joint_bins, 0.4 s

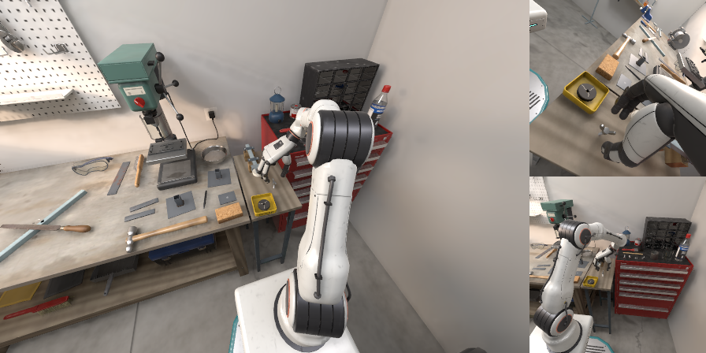R joints 23 27 91 4 97 -155, 567 -95 85, 0 0 -100, -2 100 0, 60, tips 22 26 177, 34 107 178, 9 107 178, -14 58 93, -31 56 84. Torso joints 466. Base. Head -18 45. Camera 19 131 684, 67 -21 -71, -30 -95 0

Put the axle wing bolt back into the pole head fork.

128 132 134 134 117 127 65 127 138 128 128 116 128 128 117 128 128 128 128 128 128 128 128 128 128 128 128 128
